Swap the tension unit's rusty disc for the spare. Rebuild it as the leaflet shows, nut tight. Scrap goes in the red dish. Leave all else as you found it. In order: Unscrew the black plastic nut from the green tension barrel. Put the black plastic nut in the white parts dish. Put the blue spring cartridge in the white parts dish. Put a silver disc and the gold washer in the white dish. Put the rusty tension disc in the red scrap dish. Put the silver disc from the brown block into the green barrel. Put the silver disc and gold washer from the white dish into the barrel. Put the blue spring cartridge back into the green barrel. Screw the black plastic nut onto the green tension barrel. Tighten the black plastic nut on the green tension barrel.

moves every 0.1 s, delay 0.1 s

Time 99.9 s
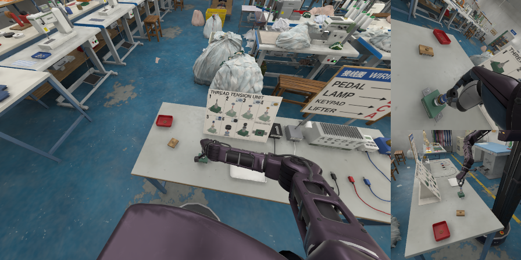C555 R510666331501600500475500597009t513524604i513555605m506538552r492535547l482535543e570595278

hold
R500501499
R500501498
R500501498
R499501499
R499501500
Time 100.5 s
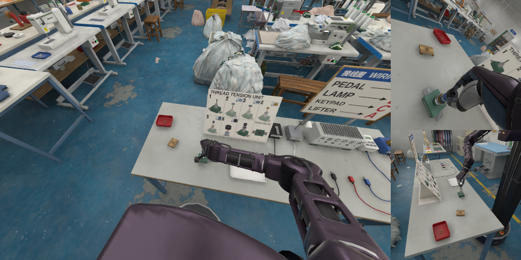C555 R510667330500600500475500597009t513524604i513555605m506538552r492535547l482535543e570596278

R499502500
R499503500
R499503499
R499502499
R499502500
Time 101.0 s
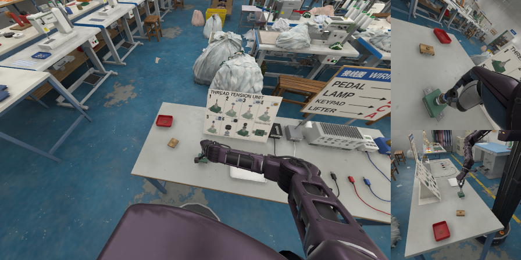C555 R510668330500600500475500597009t513524604i513555605m506538552r492535547l482535543e570596277

R499503500
R499503500
R499503500
hold
R500501499
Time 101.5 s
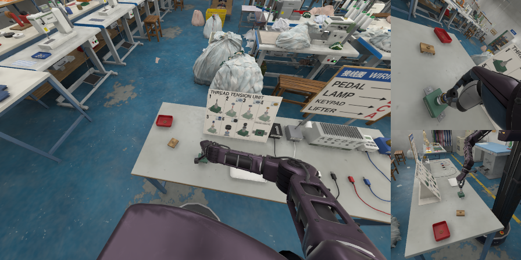C555 R510670331500600500475500597010t513524604i513555605m506538552r492535547l482535543e569597277

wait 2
Rt501512496i502488496
R500501500500499500500t500504499i500496499
Rt500499500i500501500
Rt500497500i500503500
R500501500500499500500t500495500i500505500
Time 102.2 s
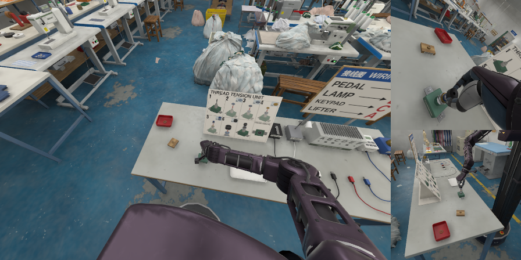C555 R510670331500600500474500597012t513523604i513556605m506538552r492535547l482535543e569597277

R499501501t500487500i500512500m500499504r500500501l500499503
R496500508500501500500t500489500i500510500m500498506r500499505
R494499514t499493500i500506500m499499507r500500504l501498505
R491499512500501500500m499500505r500499502l500500503
R489499506t500501500m500500504r500500502l500500502
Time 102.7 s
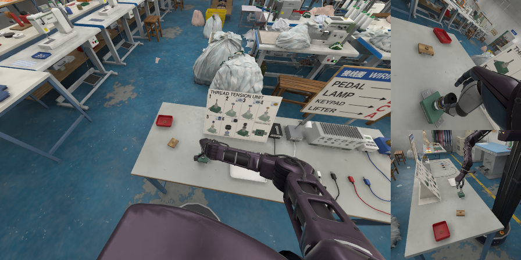C555 R509670334500600500475500597031t512508604i513568605m505536559r492535551l482533547e567597279

R489499506l500500501
R491499508t502508500r500500502l500500501
R495499511t501510500r500500502l500500501e492495507
R500500512t499511500l500500501
R505500511t497510500r500499502l501499501
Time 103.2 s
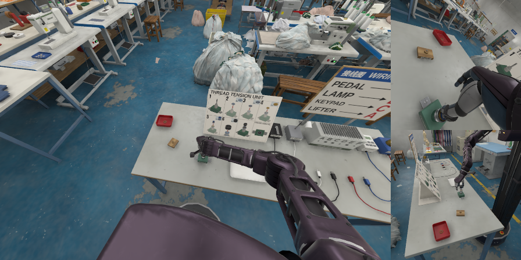C555 R505670338500600500475500597031t516508604i513568605m506536562r492534554l482533549e562597281

R509500508t496507500l501499501
R512500504t495503500
R513500499t495499500
R510500494t496496500
R507500491t497494500
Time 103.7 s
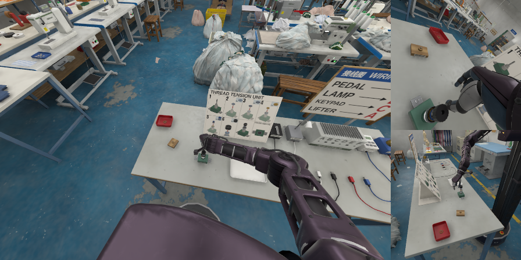C555 R510670340500600500475500597020t512519604i513568605m506536562r492533556l482532550e563595282

R502501489t498492500
R498501488t500491500
R494500489t502491500
R490500491t504492500
R487500495t506495501
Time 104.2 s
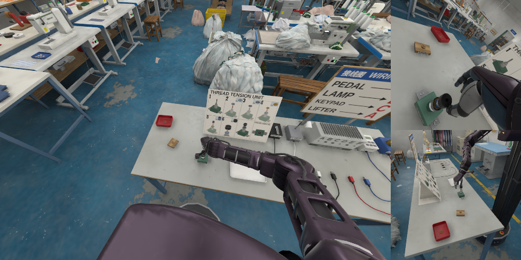C555 R510670336500600500475500597029t507510604i513568605m506536562r492533556l482532550e566596279

R485499499t507498501
R487499504t508502501
R490500508t507506501
R495500511t504508500
R499500511t501510500e494495507
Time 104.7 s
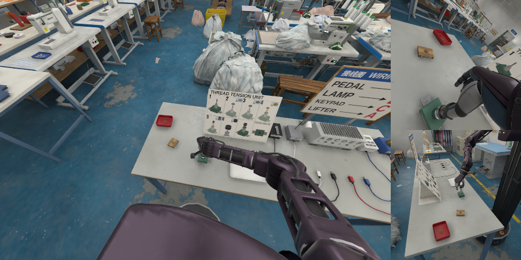C555 R506671337500600500475500597036t515503604i513568605m506536562r492533556l482532550e563598280

R504499510t498509500
R508499508t496508500
R511500504t494505500
R513501499t493502500
R511501494t492498500
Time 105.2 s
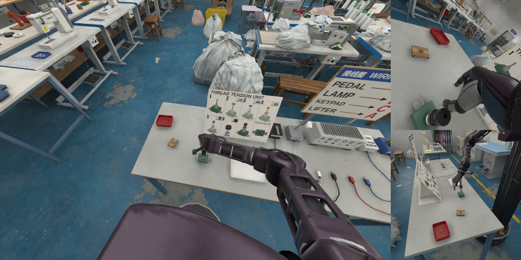C555 R508670341500600500475500597021t517518604i513568605m506536562r492533556l482532550e562595282

R508501491t493494500
R504501488t496491500
R499500487t499490500
R494500488t501490501
R490500491t503491501
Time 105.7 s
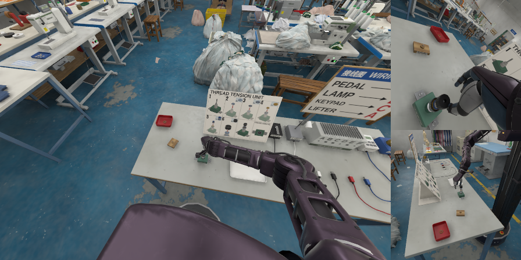C555 R511670336500600500475500597026t507514604i513568605m506536562r492533556l482532550e566596279

R487500495t505494501
R486500500t507498500
R488500504t507502500
R490499508t507505500
R494499510t505508500
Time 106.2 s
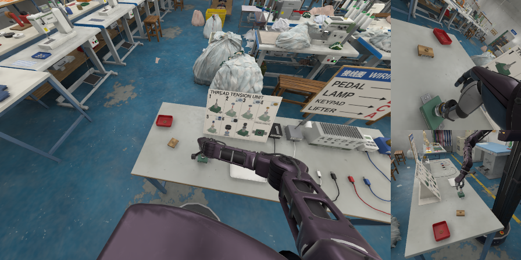C555 R506671336500600500475500597037t511502604i513568605m506536562r492533556l482532550e564597280

R499500512t502510500
R500500513t499510500e493494507
R499500512t496509500
R499500508t495506500
Rt497500500
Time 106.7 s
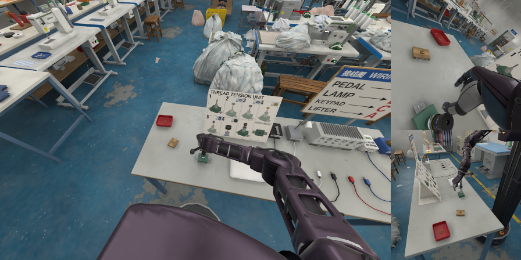C555 R505671342500600500475500597026t515513604i513568605m506536562r492533556l482532550e559596283

Rt498498500
Rt499497500
R500499499
R504500497
R509500495
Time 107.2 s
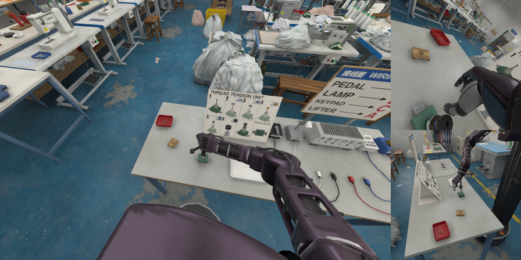C555 R505671342500600500475500597028t513512604i513568605m506536562r492533556l482532550e559596283

R510500495
R512501496
R510501493t497493501
R508501490t497491501
R503501487t498489501
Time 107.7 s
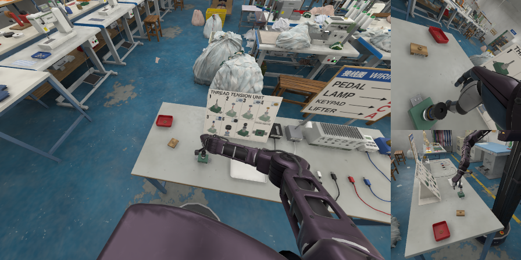C555 R511670340500600500475500597022t512518604i513568605m506536562r492533556l482532550e564595281

R498501486t501489500
R493500488t502491500
R489500492t504495500
R488500497
R488500501t503501500
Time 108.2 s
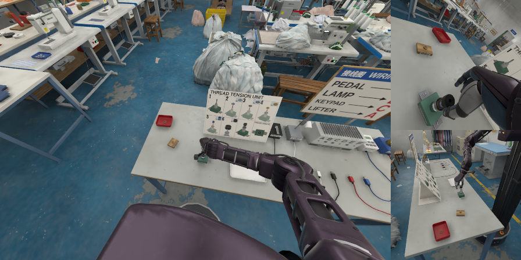C555 R509671335500600500475500597035t511504604i513568605m506536562r492533556l482532550e566597279

R489500504t503504500
R492500507t502506500
R496499510t501508501e492495507
R500500512t500509501
R505500511t498510500
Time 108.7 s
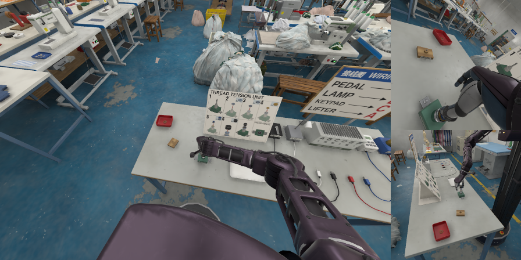C555 R505671338500600500475500597035t516504604i513568605m506536562r492533556l482532550e562597281

R509500508t496509500
R513500504t494505499
R513500499t493501500
R511501494t494497500
R508501490t495494500
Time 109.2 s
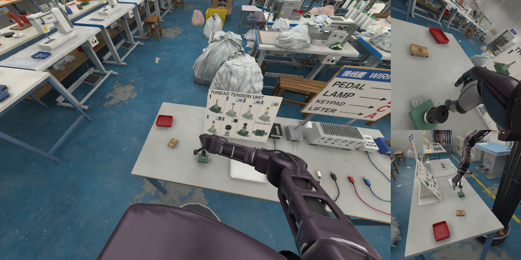C555 R509671340500600500475500597021t513519604i513568605m506536562r492533556l482532550e563596281

R504501488t497492500
R499501487t499491500
R494501488t502491500
R490500491t504492501
R487500495t506495501
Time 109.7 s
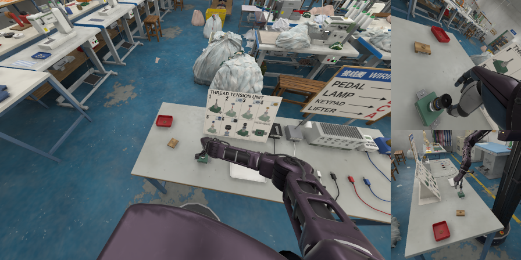C555 R510671336500600500475500597029t506510604i513568605m506536562r492533556l482532550e566597279

R486500499t508498501
R488500504t508502501
R491500508t507506500
R495500510t504509500
R500500511t502510500e495495507
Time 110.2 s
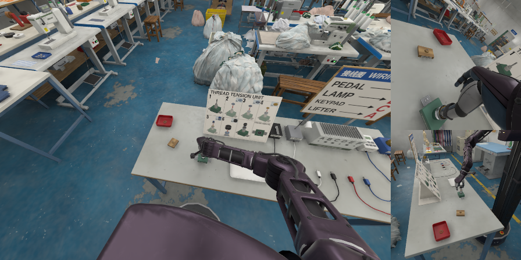C555 R505671337500600500475500597036t516503604i513568605m506536562r492533556l482532550e562598280

R504499510t499510500
R508500508t496508500
R512500504t494505500
R513500499t493502500
R511501494t493498500
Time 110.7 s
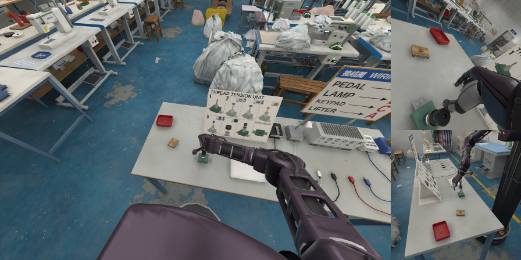C555 R508670341500600500475500597022t517518604i513568605m506536562r492533556l482532550e562596282

R508501490t494495500
R503501488t497493500
R499501487t499490501
R494500489t501492501
R490500490t503491501
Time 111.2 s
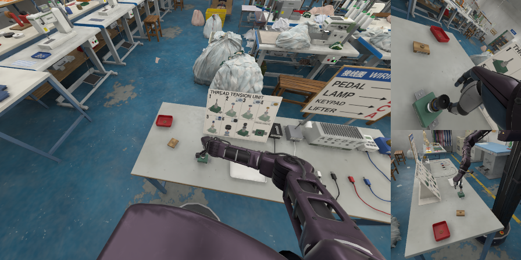C555 R511671337500600500475500597024t507515604i513568605m506536562r492533556l482532550e566596279

R487500494t507493500
R486499499t508497500
R486499504t508501500
R490500508t505504500
R491500509t502506500
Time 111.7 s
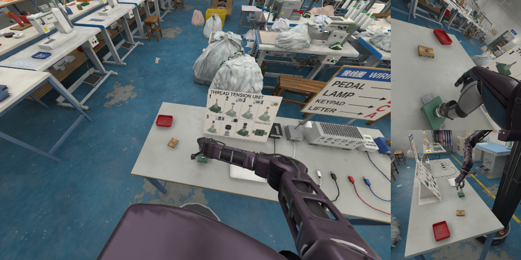C555 R506671336500600500475500597035t514504604i513568605m506536562r492533556l482532550e563598280

R491500508t500507500e488497507
R493500504t499505500
Rt498502500
Rt498500500
Rt498500500
R500499500
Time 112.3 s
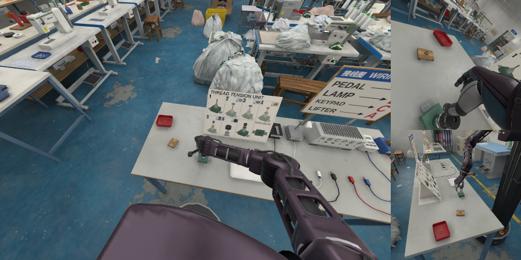C555 R503671339500600500475500597028t514511604i513568605m506536562r492533556l482532550e559597282

R504500502
R509500504
R511500505
R512500505
R512500503t496497500
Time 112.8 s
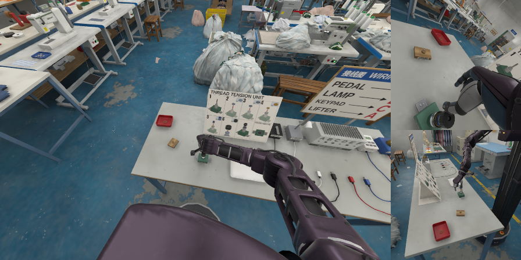C555 R506671340500600500475500597026t516513604i513568605m506536562r492533556l482532550e561597282

R513501499t494496500
R513502494t492494501
R509501489t495492501
R504501486t497490501
R498500486t501493500
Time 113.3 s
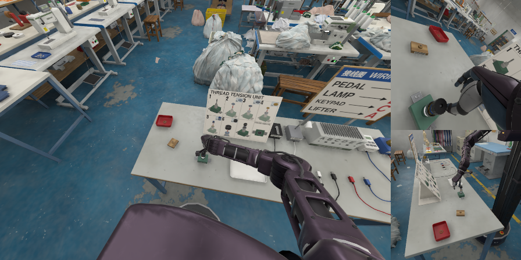C555 R511671339500600500475500597027t509512605i513568605m506536562r492533556l482532550e565596280

R493500489t502496500
R490500492t503498500
R488500497t503500500
R487500501t504502500
R489500505t503504500
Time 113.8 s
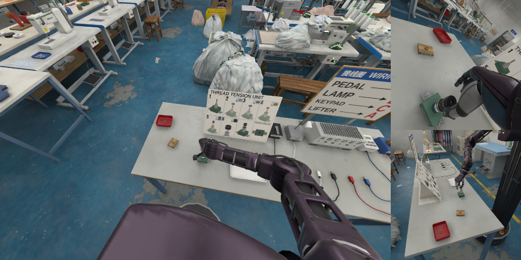C555 R508671335500600500475500597034t510505605i513568605m506536562r492533556l482532550e565598279

R492500508t503506500e490497507
R495499511t502508500
R501500513t500508500
R506500511t498509499
R509500508t496506499
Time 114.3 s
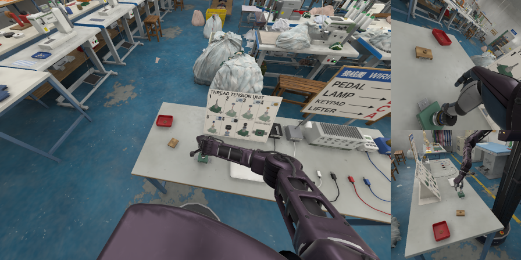C555 R505671340500600500475500597029t517510605i513568605m506536562r492533556l482532550e561597281

R512500503
R513500498t495499500
R511501494t496496501
R507501490t497494501
R503501487t499493501
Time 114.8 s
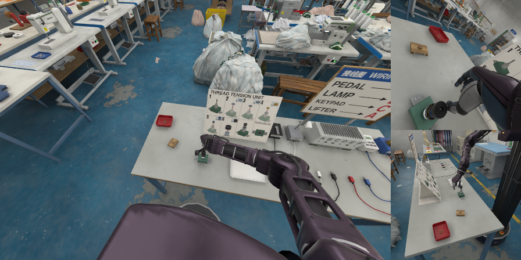C555 R511671340500600500475500597023t511517604i513568605m506536562r492533556l482532550e564596281

R498500487t501493501
R493499489t503494500
R490500490t504496500
R493501487t506498500e503502497
R499500486
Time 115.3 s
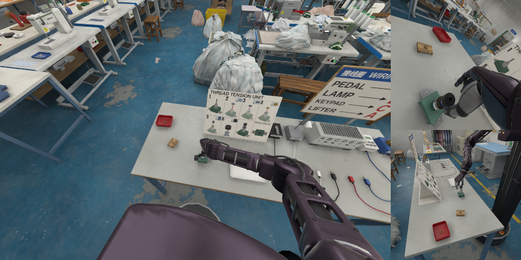C555 R509671334500600500475500597032t510508604i513568605m506536562r492533556l482532550e566598278

R502500490t502502500
Rt500503500
hold
hold
Rt499505500i500495500
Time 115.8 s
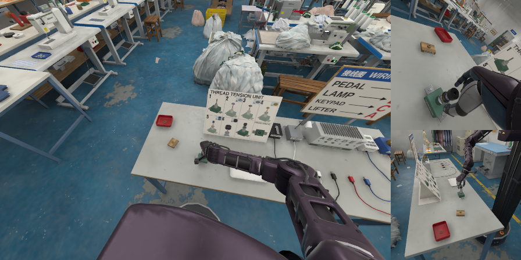C555 R510671330500600500475500597029t513510604i513568605m506536562r492533556l482532550e568598277

Rt500505500
Ri500495500
Rt500504500i500496500
Rt500504500i500496500
Rt500504500i500496500
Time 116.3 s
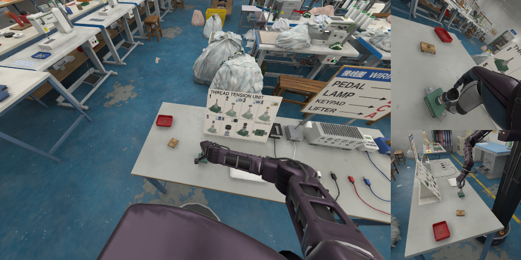C555 R510671331500600500475500597020t513516604i513561605m506536562r492533556l482532550e568598277

Rt500504500i500496500
Rt500504500i500496500
Rt500504500i500496500
Rt500504500i500496500
Rt500504500i500501500
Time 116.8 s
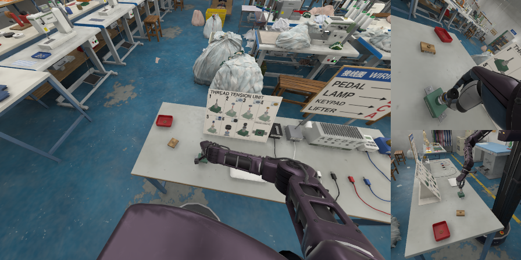C555 R510671331500600500475500597012t513522604i513556605m506536562r492533556l482532550e568598277

Rt500507498i501493498
Rt502523492i504476491m500500498r500500498l500501498
Rt504536481i507464480m500500497l500500498
R499500500500501500500t505539478i508462476r500500497
R499500500500508500500t505540477i508462476m500500497l501500498
R499500500500515500500i508462476r500500498
R499500500500518500500m500500497r500500498l501500498
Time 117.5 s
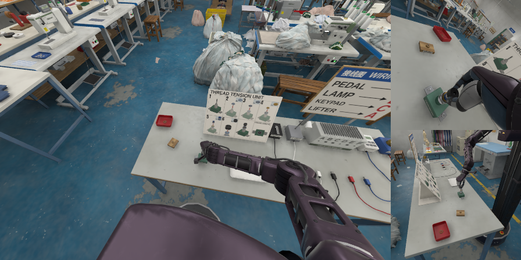C555 R510671331500600500480500598007t513525604i513554605m506536559r492533553l482533548e568599276

R499500500500518500500r500500498l500500498
R500500500500518499500
R500500500500519499500t510539477m500500497r500500498l500500498e487506500
R500500500500519499500
R500500500500518500500
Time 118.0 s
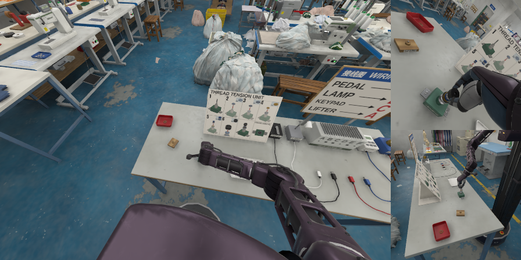C555 R510671331500600500514500599007t509526604i514554605m506536555r492533550l482533545e562604274

R500500500500518500500m500501499r499501499l500501499
R500500500500518500500
R499500500500518500500e485500504
R497500499500517500500e487476527
R499500499499518500500t513538477i508462476r500501499l500501499e485462539
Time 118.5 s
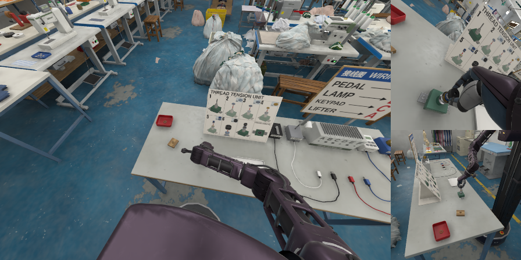C555 R510672331499600500546500589007t508526604i514554605m506537553r491534548l482534543e554607274

R501500500499519499500e481465532
R501500499499519499500e478473523
R501500499499518500500e479480516
R501499499499512500500
hold
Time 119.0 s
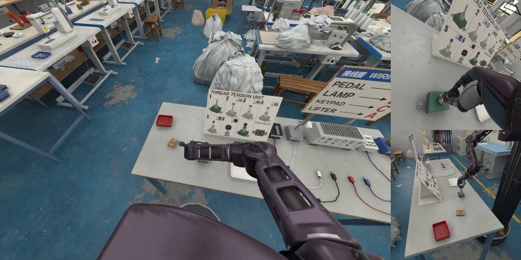C555 R510672331499600500573500568007t509526603i514554605m506537553r491535547l482535543e544591289

Rt514538476r500501499
hold
Rt512533483i506468483
R500500500t503514496i502486496
Rt497499500i500501500r500499501
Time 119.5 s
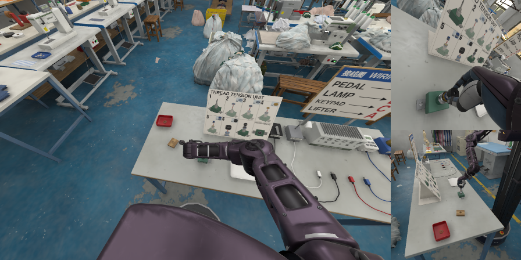C555 R510672330500600500576500565008t512526604i513554605m506537553r492536547l482535542e543591289

Rt498498499i500503500
Rt499496499i500505500
Rt501489500i499511500m500499504r500500502l500500502
Rt502490500i499509500m500499506r500499505l500499503
Rt502494501i499503500m500499506l500498505
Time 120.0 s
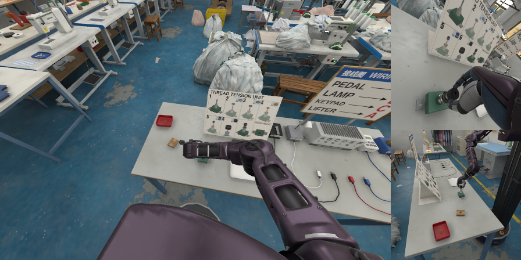C555 R510672331500600499576501565017t509519603i514561605m506537554r492535548l482535543e543591289

R499500499500498500500t502499500m499500505l500499502
R499500499500482500500r500500502l500500501e517502497
R500500500500462500500t501501500m500501502r500500502l500500501e535508490
R500500499501452500500e543507486
R501499499501451500500m500500501r500500502e541502487
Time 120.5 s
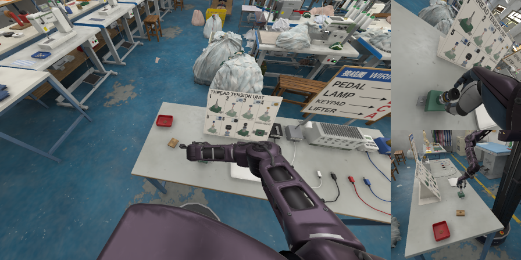C555 R510672330500600499555501584024t512514604i513564605m505536561r492534553l482533547e551592287

R500499499500451501500l501500501e537497490
R499500500500452501500l501500501
R499500500501468501500l500500501
Rl500500502e507497498
R499499500500498500500
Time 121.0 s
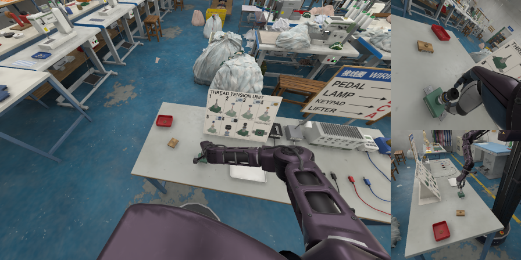C555 R510672331500600500477500597023t512514604i513564605m505536562r492534555l482533549e566590284

hold
hold
Rt500504500i500496500
hold
R499500499t500504500i500496500
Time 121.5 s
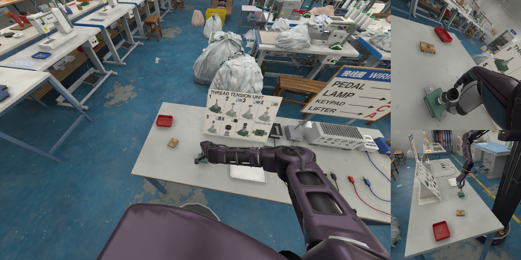C555 R510672331500600500475500597021t512516604i513562605m505536562r492534555l482533550e567590284

Rt500503500i500496500
Rt500503500i500496500
Rt500503500i500496500
Rt500503500i500496500
Rt500503500i500496500
Rt500503500i500501500
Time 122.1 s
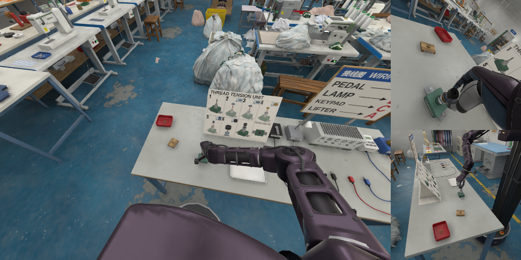C555 R510672331500600500475500597012t513521604i513556605m505536562r492534555l482533550e567590284

Rt501513497i502486496m500500499r500500499l500500499
Rt503528489i505471487m500500498r500500498l500500498
Rt505539478i508461475m500500497r500500497
Ri508462476m500500497l501500498
R499499500500507500500t505539478i509461475m500500497r500500498l501501498
R499499500500514500500m500500497r500500498
R499499500500517500500r500500498l500500498
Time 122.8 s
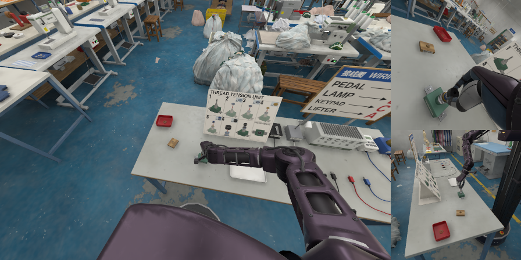C555 R510672331500600500479500598008t513525604i513554605m505536558r492534552l482533547e566591283

R499500500500518500500m500500497r500500498l500500498
R499500500500519500500
R500499500500519499500m500500498r500500498l500500498
R500499500500519499500
R501500500500518500500t512538478m500501499r500501498l500501498e488506500
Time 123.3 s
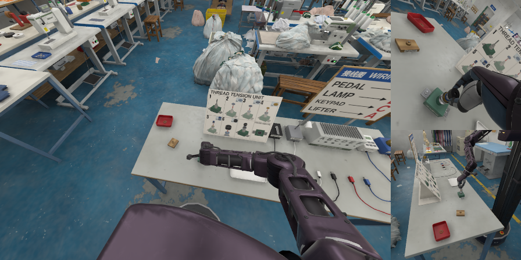C555 R510672331500600500509501600007t508526603i513554605m505537555r492534550l482534545e562596281

R501499499500514500500
R501499499500509499500
R501499499500507499500t516538478i507462476m500501499r499501499
R502499499500507500500
R501499499500506500500t518538477r500501500
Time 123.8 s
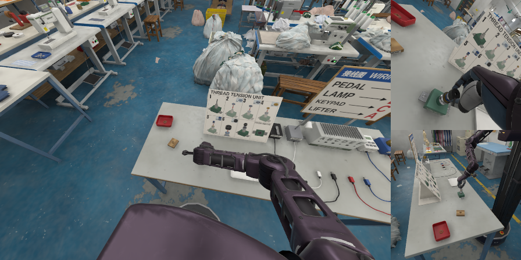C555 R510672330500600500535500594006t504526603i514553604m505538553r492535547l482535543e557599281

R500499499500498500500
hold
Rt519538477i507463477
hold
hold
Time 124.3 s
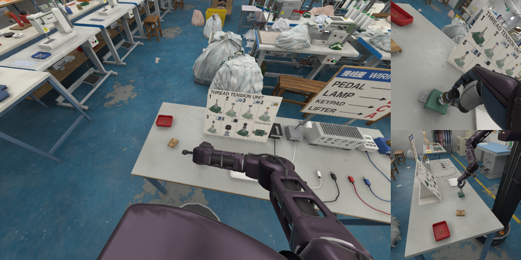C555 R510672331499600500536500593007t505526603i515553604m505538553r492535547l482535543e557599281

Rt513526490i503475489
Rt502505499i501495499
Rt500499500i501502500
Rt500497500i500504500
R499500499t502490500i500508500m500499501r500500501l500500501
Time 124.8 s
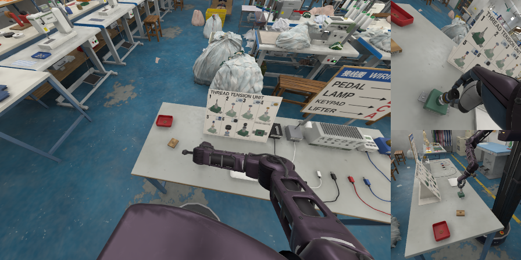C555 R510672331499600500536500593010t505524603i515554605m505538553r492535547l482535543e557599281

Rt505477500i499523500m500499504r500499504l501498502
Rt505475500i498526500m500500505r500499503l500498504
Rt505483500i498516500m500500505r500499506l500499503
Rt503493500m500500505l500500502
Rm500499504l500500501
